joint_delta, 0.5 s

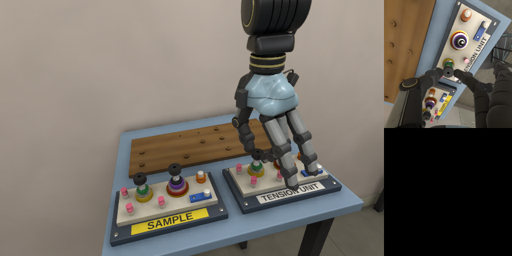R joints -9 19 -32 133 20 31 153, 488 -157 98, 1 0 -100, -98 22 -1, 23, tips 0 -23 176, 30 107 170, 0 23 178, -30 107 170. Torso joints 524. Base. Camera 307 201 382, 64 -59 -50, -71 -70 -8

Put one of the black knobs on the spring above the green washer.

R551496556500472491307510t500494500i500503498m500504500r500503498
